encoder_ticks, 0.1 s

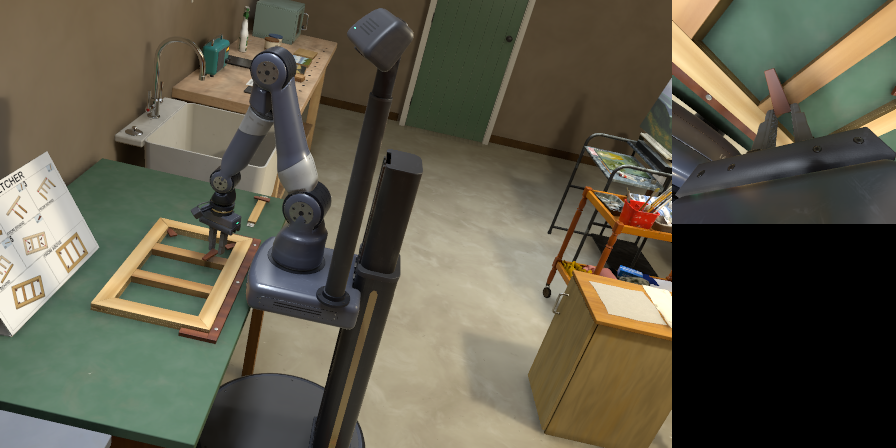R joints 8 29 131 -1 20 -75, 294 -34 57, 0 -1 -100, 93 -37 0, 22. Torso joints 538. Base. Camera -11 1493 1002, -1 -89 -46, -98 -9 20
2137,2375,3540,2033,2277,1198,22,538,0,0,2048

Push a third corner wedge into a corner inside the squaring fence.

1970,2382,3524,2042,2282,1135,0,538,0,0,2048
